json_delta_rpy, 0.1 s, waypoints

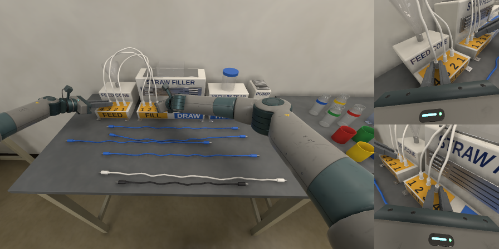R 838 182 67, 67 55 -50, 63 -77 0, 14. L 838 464 67, 70 -57 -43, -63 -78 0, 14. Base. Camera 142 6 570, 72 1 -69, 2 -100 0

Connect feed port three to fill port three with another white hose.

{"right": {"position": {"x": -0.1, "y": 0.1, "z": 1.7}, "rotation": {"roll": -0.1, "pitch": 0.2, "yaw": -0.2}, "grip": 0.17}, "left": {"position": {"x": -0.1, "y": 0.0, "z": 1.7}, "rotation": {"roll": 0.1, "pitch": -0.1, "yaw": 0.2}, "grip": 0.17}, "base": {"forward": 0.2, "left": 0.6, "turn_left": 0.0}}
